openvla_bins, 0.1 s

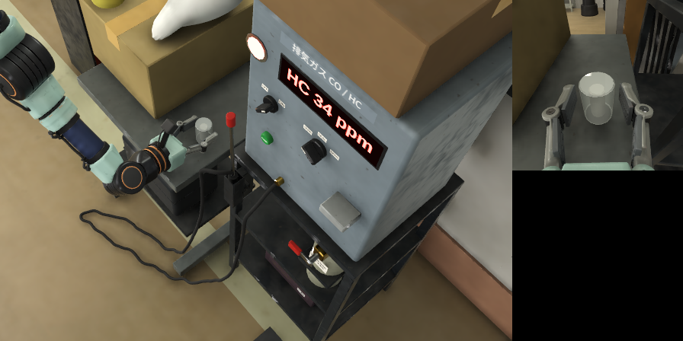R -125 -94 1407, 65 -48 59, 73 61 -31, 54. Base. Camera 1794, 5 -50 -86

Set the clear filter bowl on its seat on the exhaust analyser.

128 128 128 128 128 128 36 128 128 128
